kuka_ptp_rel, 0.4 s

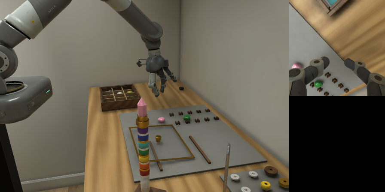R joints -31 44 7 86 -27 54 -30, 597 365 104, 11 -1 -99, 50 87 5, 33, tips 0 -29 176, 30 125 156, 0 27 178, -30 125 157. Torso joints 744. Base. Camera 555 -752 486, -3 94 -35, 100 2 -3

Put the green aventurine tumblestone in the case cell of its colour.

PTP_REL {A1 5.12, A2 3.36, A3 -4.71, A4 -6.75, A5 5.56, A6 6.51, A7 10.45}
GRIP(32.6)
